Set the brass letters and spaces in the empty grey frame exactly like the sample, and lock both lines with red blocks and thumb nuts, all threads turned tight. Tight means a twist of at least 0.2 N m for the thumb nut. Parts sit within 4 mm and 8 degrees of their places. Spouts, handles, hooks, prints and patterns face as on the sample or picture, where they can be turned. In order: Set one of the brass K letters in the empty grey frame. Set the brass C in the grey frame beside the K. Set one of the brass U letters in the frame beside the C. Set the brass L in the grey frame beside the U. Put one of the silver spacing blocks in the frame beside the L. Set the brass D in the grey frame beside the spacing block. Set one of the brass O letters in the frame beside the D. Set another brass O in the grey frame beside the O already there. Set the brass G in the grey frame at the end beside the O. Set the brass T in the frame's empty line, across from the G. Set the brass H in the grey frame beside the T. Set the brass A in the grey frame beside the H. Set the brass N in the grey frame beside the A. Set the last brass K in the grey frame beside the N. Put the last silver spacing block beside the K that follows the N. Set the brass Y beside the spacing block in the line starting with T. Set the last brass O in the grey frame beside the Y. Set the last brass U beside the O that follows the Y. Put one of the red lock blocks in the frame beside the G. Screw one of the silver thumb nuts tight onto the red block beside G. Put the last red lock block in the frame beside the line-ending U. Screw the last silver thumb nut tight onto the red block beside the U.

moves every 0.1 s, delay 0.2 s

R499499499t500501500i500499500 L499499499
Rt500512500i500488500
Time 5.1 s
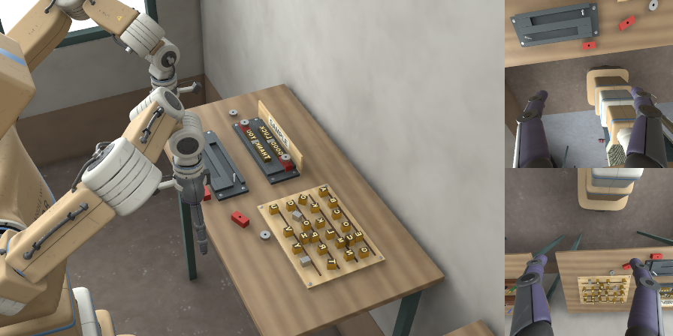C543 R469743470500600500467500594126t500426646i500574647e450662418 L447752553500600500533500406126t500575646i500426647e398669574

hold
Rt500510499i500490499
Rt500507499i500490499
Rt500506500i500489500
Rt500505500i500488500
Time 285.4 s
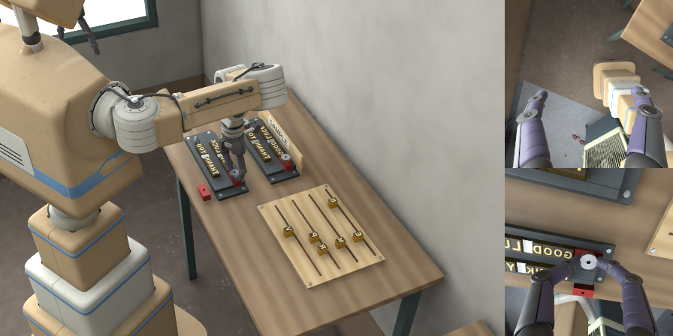C543 R486801570500600500537500407020t500481646i500517646e506702529 L372742644500600500581500442126t500575646i500426647e320659636

R501499498500556499500t500513495e500504499
R501499498500555500500i500483494
R502499498500554500500i500484494
R502499498500554500500t500512496
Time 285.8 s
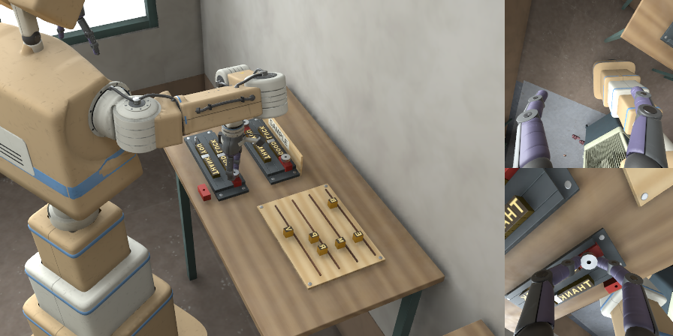C543 R486801570500600500458500409020t500482646i500518646e506705527 L372742644500600500581500442126t500575646i500426647e320659637

R501499497500555500500t500511496e500505499
R501499497500555500500i500484494
R501499497500554500500t500510496i500485494e499501502
R500499497500556500500i500485495
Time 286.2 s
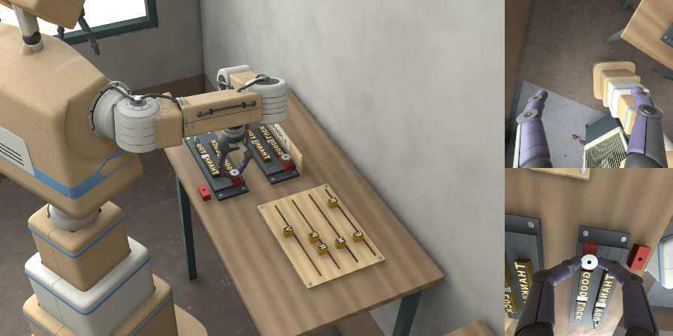C543 R486801570500600501406500466020t500482646i500519646e507708526 L372742644500600500581500442126t500575646i500426647e320659636

R500499497500555500500
R500499497500555500500i500483494e499498503
R500499498500555500500
R499499498500554501500e499500502
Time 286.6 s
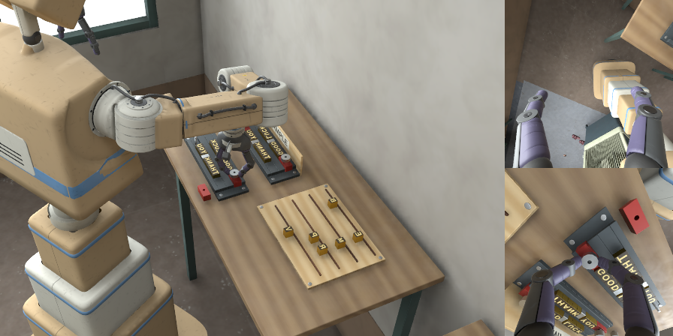C543 R486801570500600501411500546020t500483645i500519646e507708526 L372742644500600500581500442126t500575646i500426647e320659636

R499499498500555501500e499500502
R499499498500555500500e499497503
R499499499500554500500
R499499499500554501500e499503501
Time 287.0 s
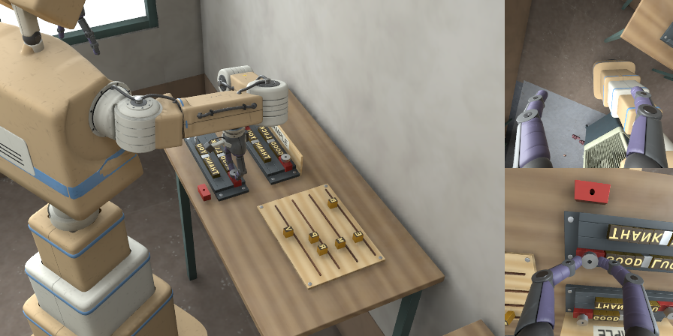C543 R486801570500600501472500596020t500483645i500519646e507708526 L372742643500600500581500442126t500575646i500426647e320659636

R500499499500554501500e500499500
R500499499500555500500
R500499499500555500500
R500499499500539500500
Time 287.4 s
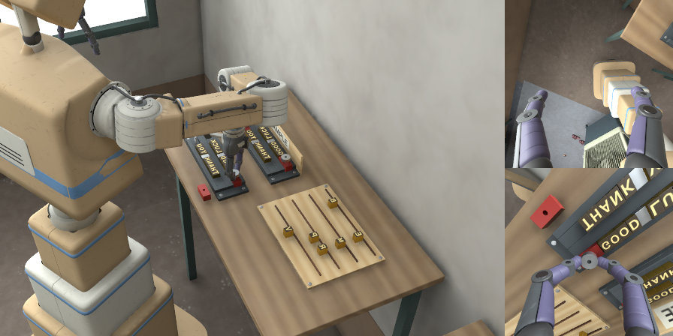C543 R486801570500600500549500587020t500482646i500518646e506709526 L372742643500600500581500442126t500575646i500426647e320659636

R500499499500517500500
hold
hold
R500497499500498500500t500507498i500490497
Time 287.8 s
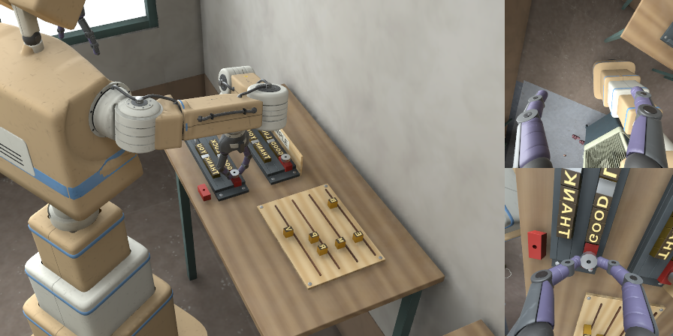C543 R486801570500600500583500556020t500481646i500518646e506711525 L372742644500600500581500442126t500575646i500426647e320659636

R500496499500494500500t500502499i500498499
R500497499501487499500t500499500i500501500
R499497499501479499500t500497500i500504500
R499497499500466500500t500496500i500505500
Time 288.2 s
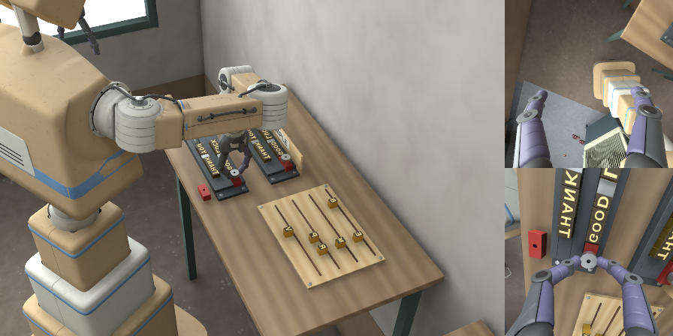C543 R486801570500600500579500561022t500480646i500519646e507710525 L372742644500600500581500442126t500575646i500426647e320659636

R499499499499456500500i500504500e499491505
R500499499500450500500
R500498499500449500500t500499500
R499499499500450500500i500501500
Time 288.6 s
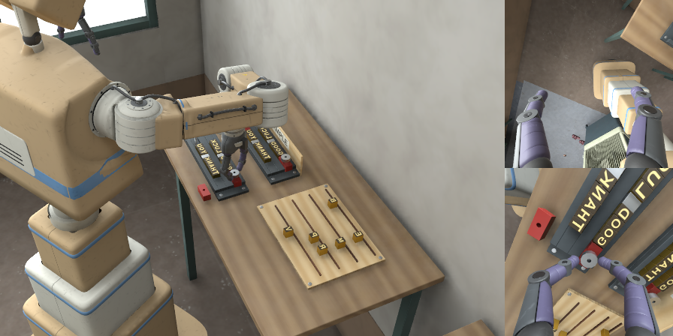C543 R486800570501600500536499593030t500476646i500523646e507707526 L372742643500600500581500442126t500575646i500426647e320659636

R499499499500450500500
R499499499500450500500e498490506
R500499498500449500500
R500498499500449500500
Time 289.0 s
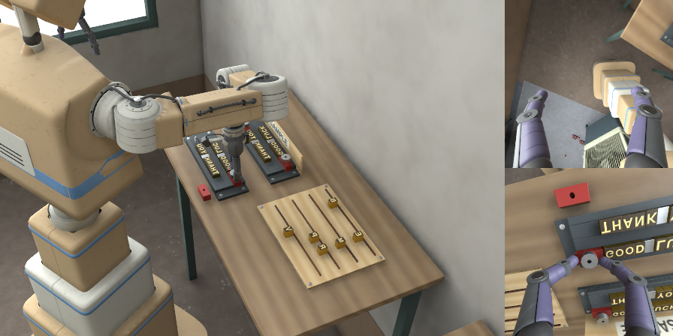C543 R486800570500600501463500593032t500475646i500524646e506704527 L372742643500600500581500442126t500575646i500426647e320659636

R499498499500449500500
R499499499500449499500
R500499499500449499500e497492506
R500499499500450500500
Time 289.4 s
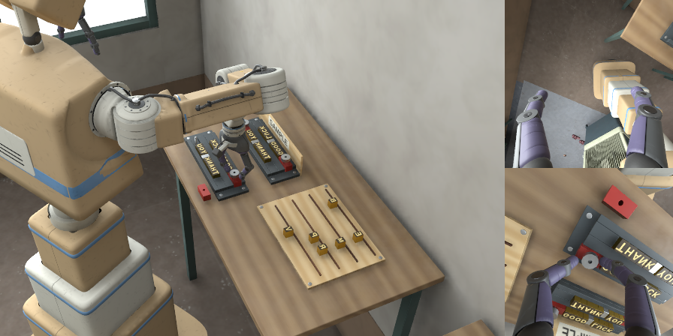C543 R486800570500600501410500543032t500475646i500524646e506701529 L372742644500600500581500442126t500575646i500426647e320659636

R499498499500453500500
R499498499500471500500
R500499499500489500500
R500499499
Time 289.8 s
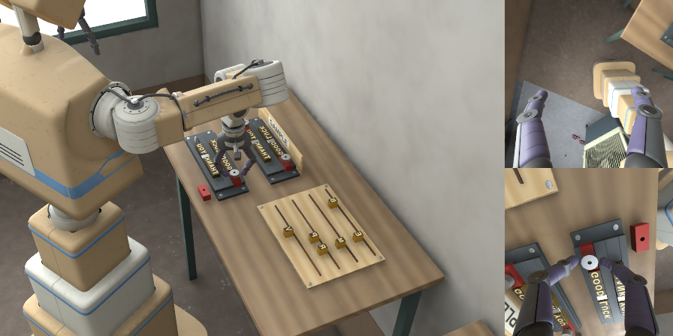C543 R486800570500600500403500475032t500475646i500524646e505698530 L372742644500600500581500442126t500575646i500426647e320659636

hold
hold
hold
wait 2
R500500497t500511500i500489500
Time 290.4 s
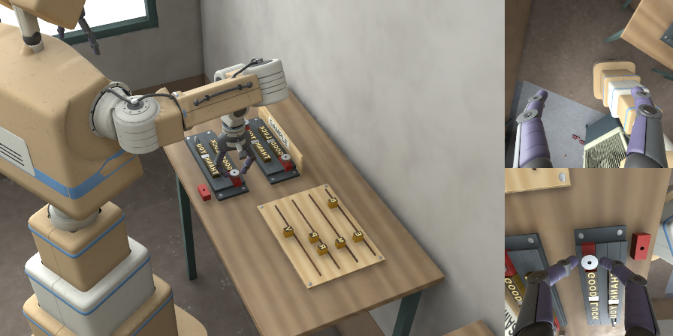C543 R486800570500600500404500471032t500475646i500524646e505698530 L372742644500600500581500442126t500575646i500426647e320659636

R501501496t500507498i500491498
R501501497t500504500i500497500
Rt500506498i500491497
Rt500516494i500476490
R500499499500502500500t500524488i500464481
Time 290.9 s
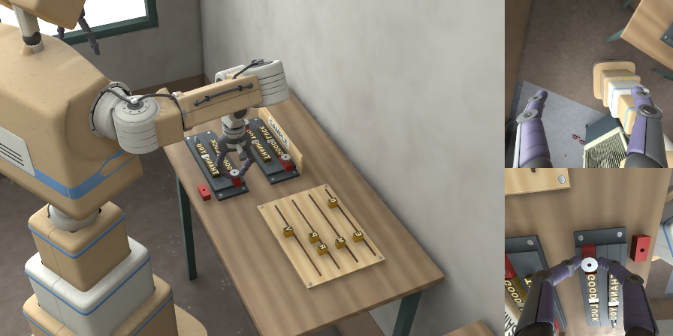C543 R487801569500600500404500471022t500482646i500520647e506698529 L372742643500600500581500442126t500575646i500426647e320659636

R500499499500511500500t500525487i500463479
R500498500500524500500t500524488i500463479e499500502
R500498500500539500500
R500498501500550499500
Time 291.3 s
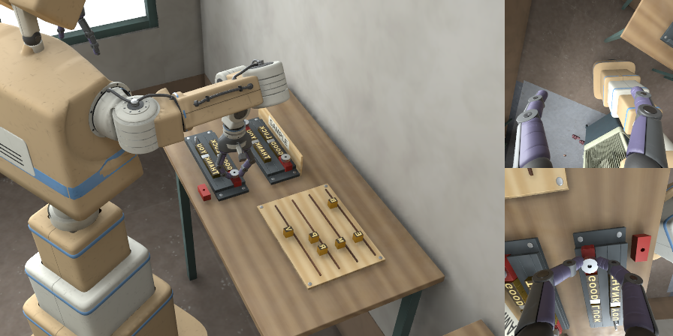C543 R487801568500600500402500482016t500485645i500518646e506699529 L372742643500600500581500442126t500575646i500426647e320659636

R501498501500555499500
R502498501501556499500
R503498501501557499500
R504498501500554499500e500506499
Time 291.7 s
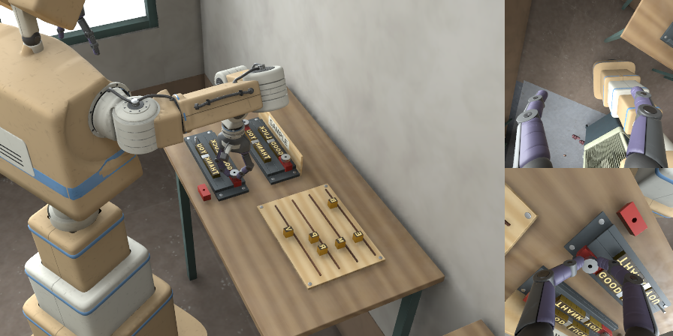C543 R486801568500600499414500551016t500486645i500518646e506703528 L372742643500600500581500442126t500575646i500426647e320659636

R505498500500535499500
hold
R507498499501504499500
hold
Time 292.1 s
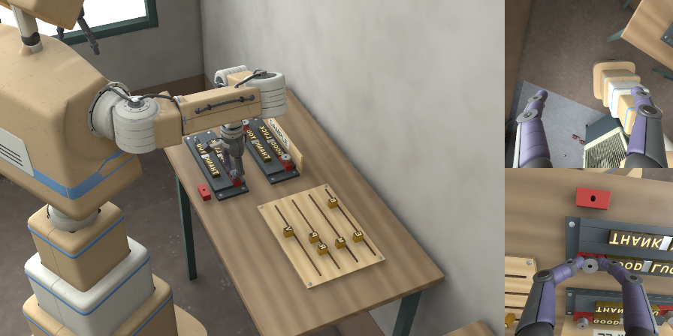C543 R485801569499600500457500590016t500485645i500518646e506705527 L372742644500600500581500442126t500575646i500426647e320659636

hold
R507498499500513499500
R507498499500524499500
R507498499500524499500
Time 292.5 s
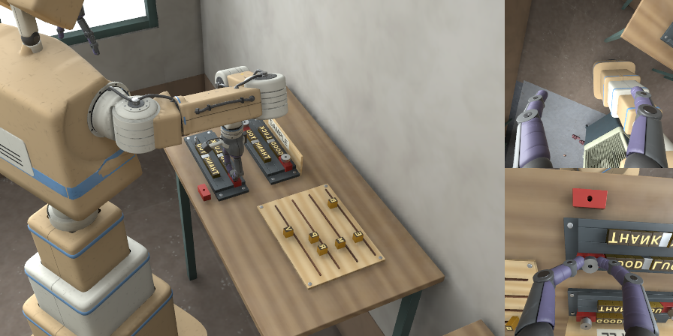C543 R485801569499600500459500591016t500485645i500518646e507705527 L372742644500600500581500442126t500575646i500426647e320659636

R508498499500519498500
R508498498500511498500
hold
hold
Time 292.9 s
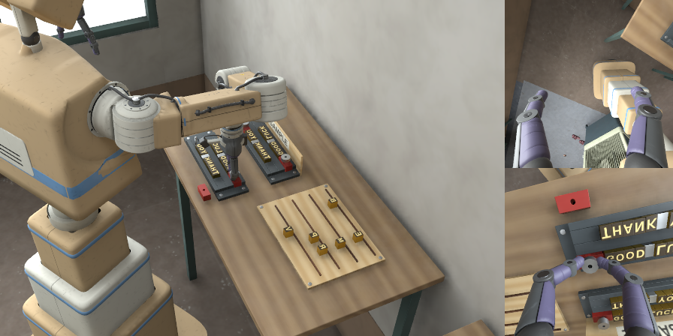C543 R485801569499600500486500599016t500485645i500518646e507707526 L372742644500600500581500442126t500575646i500426647e320659636

R509497499500501499500t500518491i500471486
R509496500500497499500t500506498i500489497
R509496501500490498500t500499500i500501500
R508496501500484498500t500497500i500503500
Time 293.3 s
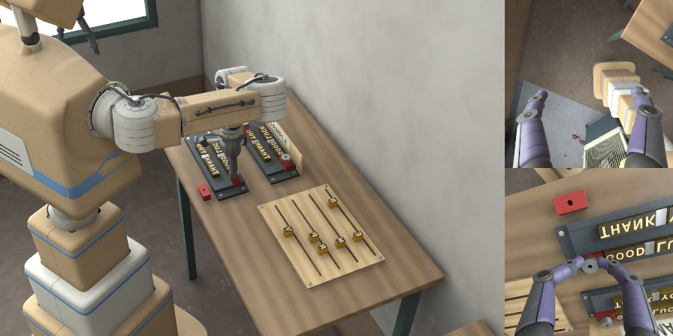C543 R485801569498600500485500599017t500485645i500518646e507706526 L372742644500600500581500442126t500575646i500426647e321659636

R506497500500486499500t500497499i500504499
R501498499500492500500t500495499i500504499
Rt500494500i500503500
Rt500496501i500501500
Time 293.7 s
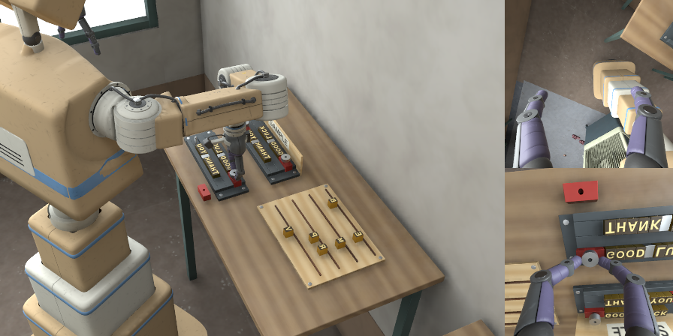C543 R487800570500600500467500594026t500480645i500523646e506705527 L373742644500600500581500441126t500575646i500426647e320659636

hold
hold
hold
hold
